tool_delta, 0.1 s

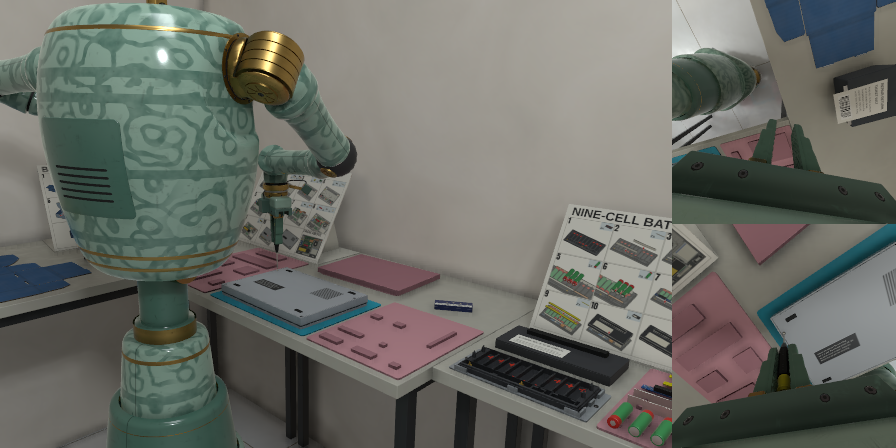R -157 386 1495, 1 100 0, 45 0 -90, 14. L -585 307 1503, 0 100 1, -25 -1 97, 22. Base. Camera 506, 0 22 97, 100 -1 0

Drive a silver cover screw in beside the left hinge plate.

R499499500500500486487 L500500500
